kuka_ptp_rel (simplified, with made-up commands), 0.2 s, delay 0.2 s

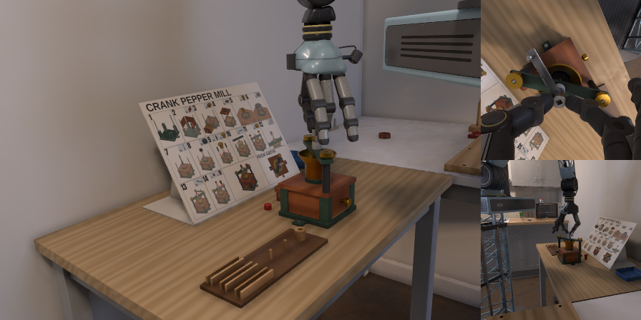R joints -15 34 28 137 -52 19 -101, 392 282 1025, 0 1 -100, -98 -18 0, 14, tips 0 -22 175, 30 97 176, 0 15 177, -30 95 176. Torso joints 694. Base. Camera -480 499 1212, 96 -5 -28, -7 -100 -6

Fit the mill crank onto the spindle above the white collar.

PTP_REL {A1 -0.83, A2 0.47, A3 -0.94, A4 -0.07, A5 -0.83, A6 -0.59, A7 0.83}
GRIP(0.0)
